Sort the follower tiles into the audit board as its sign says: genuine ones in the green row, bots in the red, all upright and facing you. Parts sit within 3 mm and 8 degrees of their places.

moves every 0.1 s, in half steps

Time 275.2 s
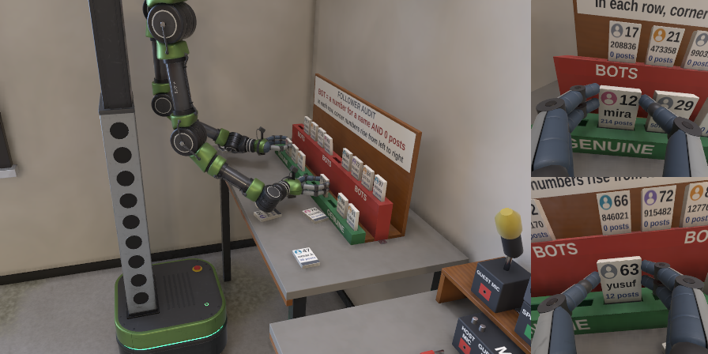C525 R556687630596499527527500404053t500466645i512536647m488536646e437639615 L526685725595499531531500405053t500535645i512465647m488465647e395640722

Rt500498500i500501500m500502500 L498500500t500501500i500498500m500498500
R496500499t500497500i500503500m500503500 L496498499t500502500i500497500m500497500
R483498496t500497500i500504500m500504500 L484496496t500503500i500496500m500496500
R467494484497498497500t500495500i500505500m500504500 L468496486498504501500t500505500i500495500m500495500
R448492450477484494500i500502500m500502500 L449494457486518507500i500497500m500497500
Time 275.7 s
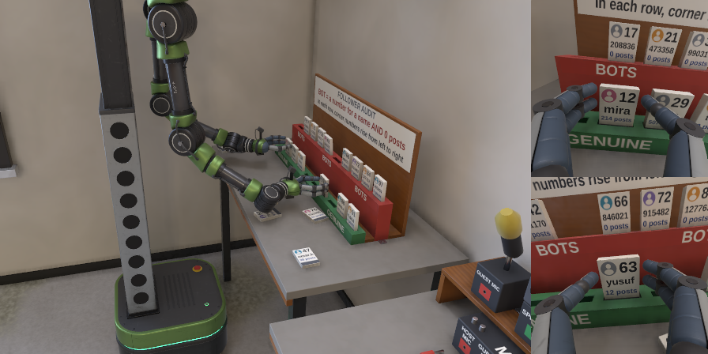C525 R553688629596499528528499404063t500461645i512541647m488541647e436639615 L524685724595500530530499405063t500540645i512460647m488460647e393640722

R437492414454468493500 L437494423473536516500
R439492386436454493500 L441494395463550526500
R449496372425448496500 L451496383460558538500
R461498367421444501500 L465498376463558551500
R467498364418444507500 L473500376467558560500
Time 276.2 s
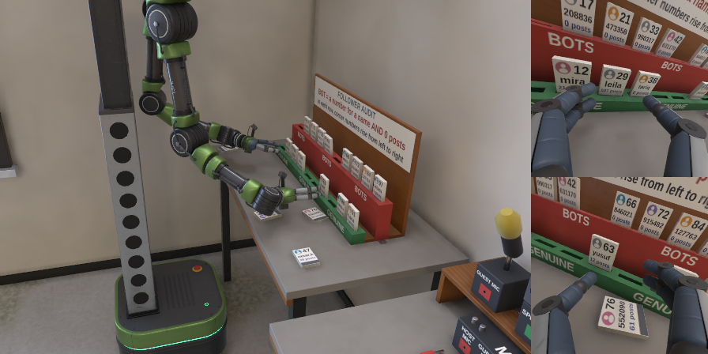C525 R542687608583513554554458427065t500459645i512541647m488541647e439639611 L514684702597525494499478402065t500542645i512460647m488460647e382638722

R473496366419444513500t500499501 L480500373475552568500
R477494367418446517500 L483500374481548576500
R480494372415452520500 L486500373493540581500
R483494374411458519500 L488502372500530584500
R487496377408464521500 L491504368510518587500
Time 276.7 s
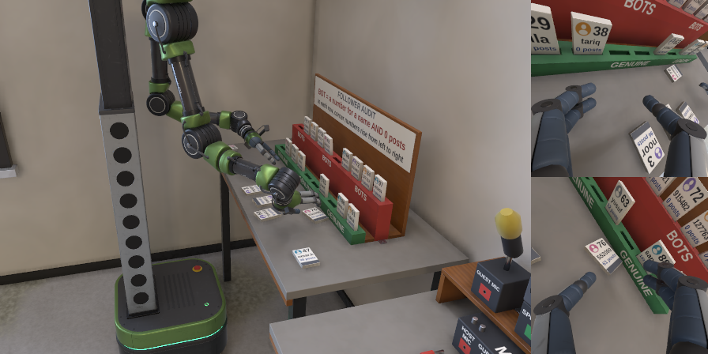C525 R538688583559555559576438481066t500458646i512541647m488541647e450636600 L511686675566567465487465407065t500542645i512460647m488460647e390639723

R490498380409466525500 L494504365515508588500
R491502378411470534500 L497508361522494586500
R493504379415472543500 L498512357529482583500
R495510377421480555500 L497516353533466576500
R496518382429486563500 L496522355535456568500
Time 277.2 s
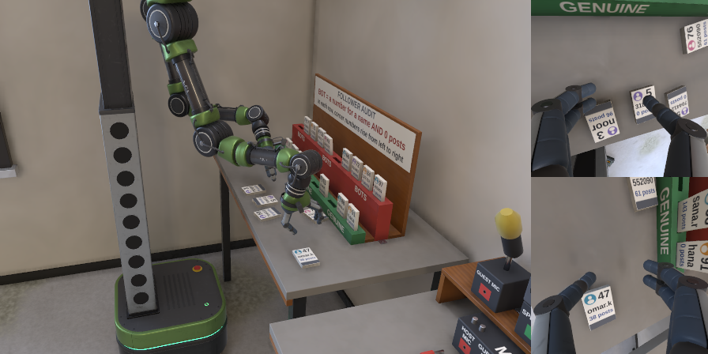C525 R536691558530592525589464527066t500458646i512541647m488541647e460632596 L510690647520596483512481403065t500542645i512460647m488460647e416637714

R497526396441494564500 L493530369530450553500
R496530417455500557500 L492538391525452539500
R496528450470502538500 L492536430515466522500
R496522476 L493528463
R496514493 L495516488503492503500
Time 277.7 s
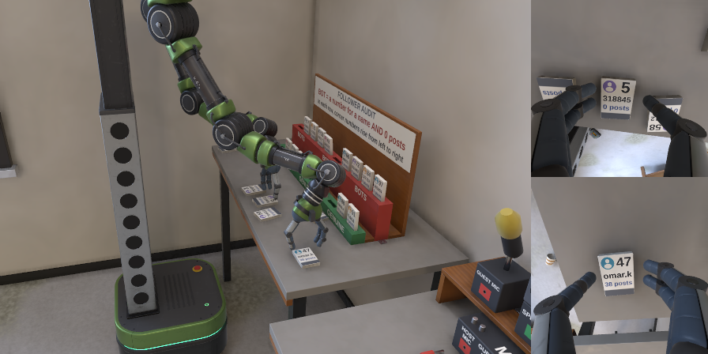C525 R535697544501600501595499532066t500458646i512541647m488541647e476623590 L509697630500600500538500407065t500542645i512460647m488460647e432630698

R496506499497500503500
L498502501
hold
hold
hold
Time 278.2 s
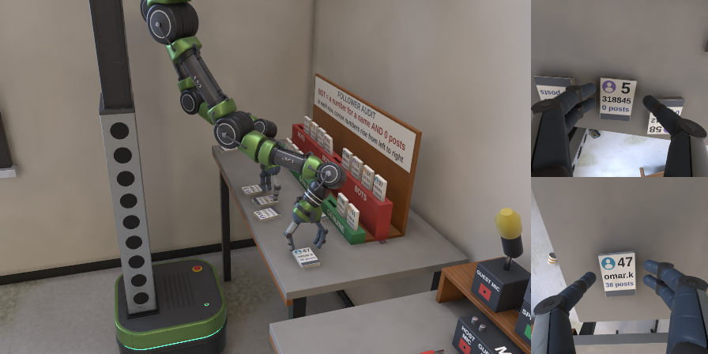C525 R535698543499600501595500532066t500458646i512541647m488541647e478622590 L509698630500600500538500408065t500542645i512460647m488460647e432629697

hold
R493510502 L495512503
R491522502499500498500 L493524502498502501500
R492532500 L493534502
R494532501 L496534501
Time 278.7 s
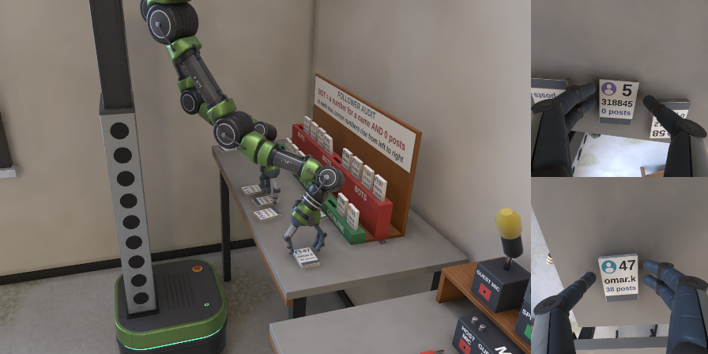C525 R534702543500600500595500532066t500458646i512541647m488541647e477622590 L508702630500600500538500407065t500542645i512460647m488460647e432629697

R496526501 L498528501
R496518501 L498520501
hold
hold
hold
hold
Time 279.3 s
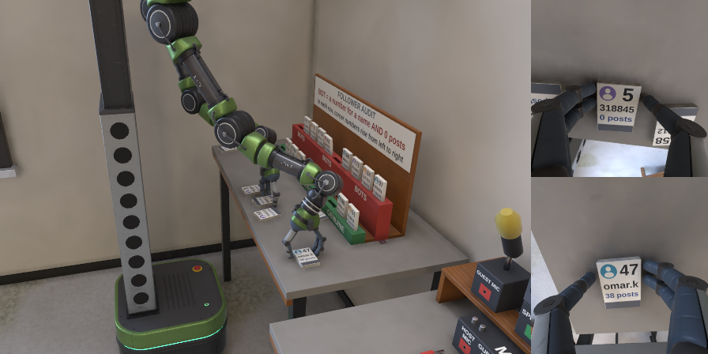C525 R534705543500600500595500532066t500458645i512541647m488541647e478621589 L508705630500600500538500407065t500542645i512460646m488460647e433629696

Rt500500499 Li500499500
Lm500499500
Rt500505500i500495500m500495500 Lt500495500i500505500m500505500
R498500500 L496500501
Rt500505500m500495500 Lt500495500
Rt500505500i500495500m500495500 Lt500495500i500505500m500505500
Rt500505500i500495500m500495500 Lt500495500i500505500m500505500
Rt500501500i500495500m500499500 Lt500500501m500505500
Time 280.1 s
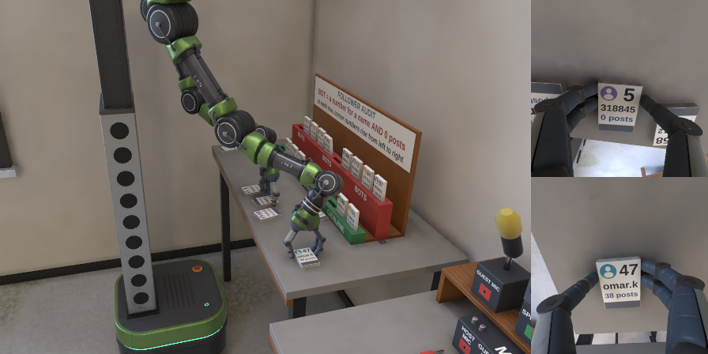C525 R534705543501600500595499532056t500463646i512537647m488536647e479621589 L508705630500600500538500407055t500536645i512463646m488464647e433629696

R498498500t500501500i500499500 Lt500496500m500504500
Rt500510498i500494499m500493499 Lt500486497i500510498m500510498
R498490501t500519496i500487498m500486498 L498490501t500477494i500515497m500515497
R497474503t500523494i500483497m500482497 L499474504t500479494m500516497
R497460520506498491500t500519495i500484497m500483497 L497448528497502497500t500481495i500516497
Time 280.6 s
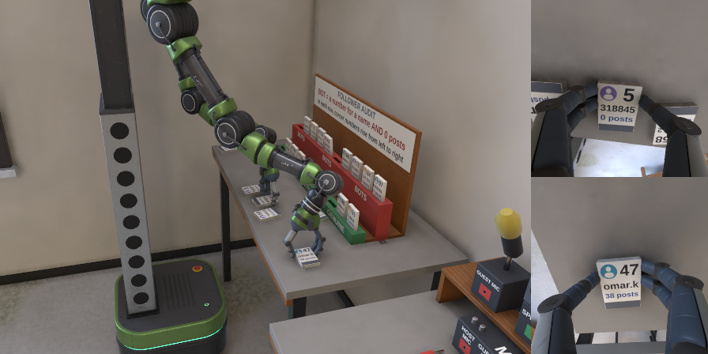C525 R534704543500600500595500532052t500466645i512536647m488535647e478622589 L508704630500600500538500407052t500534645i512465646m488465646e433629697

R495448544517494480500t500518496 L495424569496506493500t500483496i500515497m500515497
R494444577531490464500t500516496i500485497m500484497 L492406609493510486500i500514498
R492442607544490453500t500515497i500486498m500485497 L490398633492512482500t500484497m500514498
R493444628555490443500i500487498 L491398646491514477500t500485497i500513498
R494450641562494441500m500486497 L496402651492514473500m500513498
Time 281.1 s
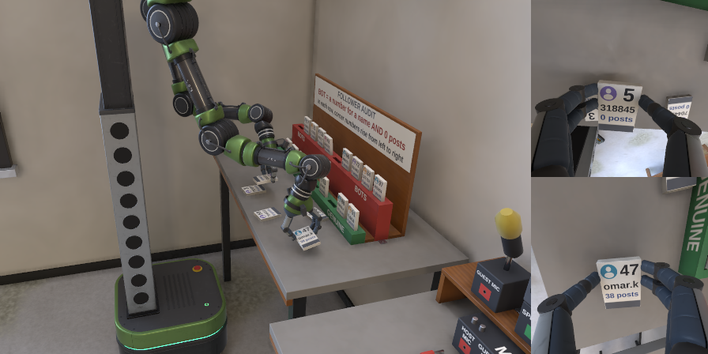C525 R534694559523595521590471533053t500466645i512536647m488535647e463632597 L508687649509599494532492405053t500534645i512464646m488465647e421636710

R495456645568500441500t500514497 L499406654493514469500
R496462649572506443500 L503410655492514465500
R497466654574512448500 L506414658493512461500
R497470656577518453500 L508420661494512455500t500486497
R498474658580524460500 L512424661496508450500
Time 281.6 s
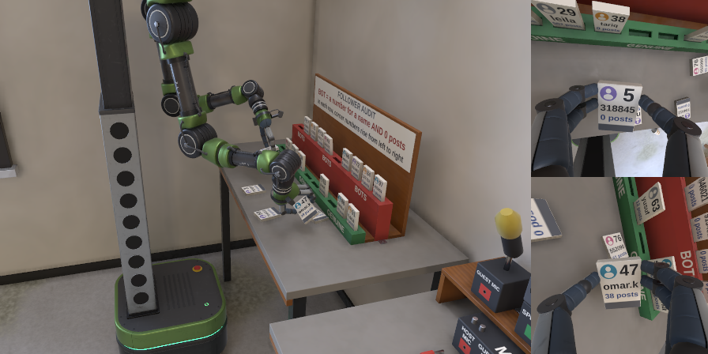C525 R534686589555561557571430506053t500465645i512535647m488535646e445638606 L509669680531594487519480404053t500534645i512464646m488465647e405639721

R498476660582528467500 L516428662497506446500
R500478661584532475500 L520432663500502440500
R501482663586536484500 L523438664504500435500
R503484663586540492500 L528444663509494430500
R505488664584542502500 L534450663514488425500
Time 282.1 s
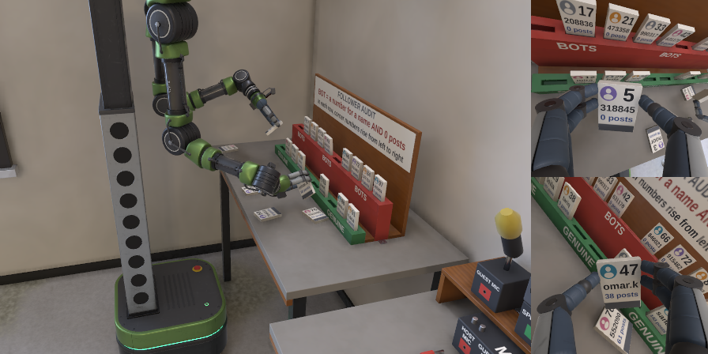C525 R535681622575514564554431452053t500465645i512535647m488535646e429640617 L515656712566574485508474404053t500534645i512464646m488465647e394640721

R506490662582544510500i500488498m500487498 L541458660522482421500
R507492656578542519500 L550468656528474418500
R509496648574540524500 L564482643537468418500
R511500639567536531500 L577502624542460420500
R517508626558532533500 L584526593542460430500
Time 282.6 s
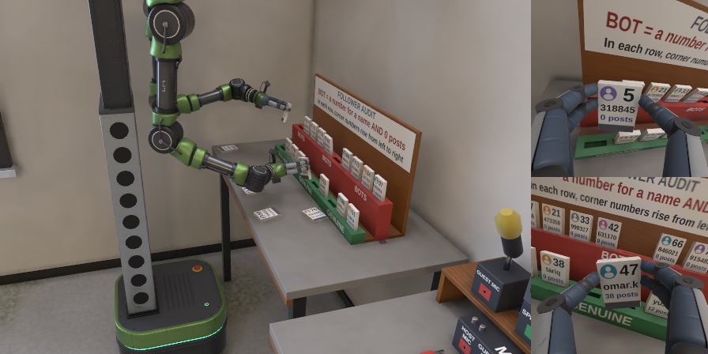C525 R538677652591494542539473412053t500465645i512535647m488535646e417639617 L527649743596528508512487402053t500534645i512464646m488465647e393639720

R524514611548526530500 L586548554538462447500
R526520587535520525500 L574554524529470466500
R525522556 L554546507
R516518529 L533528502
hold
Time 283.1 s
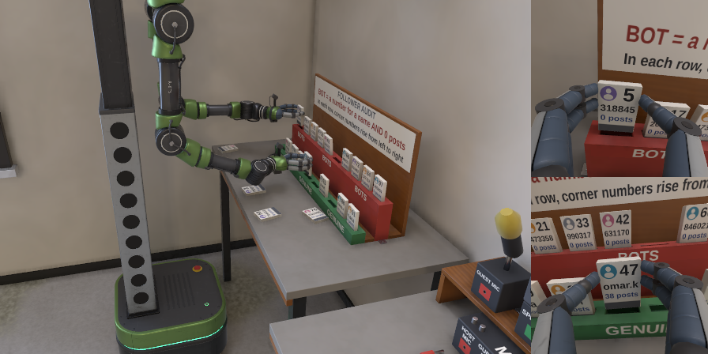C525 R543680668596500529529499404053t500465645i512535647m488535646e422639614 L540656751596501529529500404053t500534645i512464646m488465647e401640723

hold
hold
hold
hold
hold
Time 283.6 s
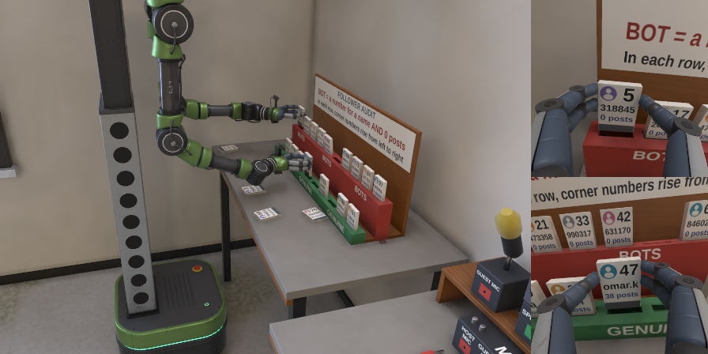C525 R544681668596500529529499404053t500465645i512535647m488535646e423639614 L541657751596501529529500404053t500534645i512464646m488465647e402640724

hold
R500500498
hold
hold
L498500500
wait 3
R498506500500502500500 L499506498
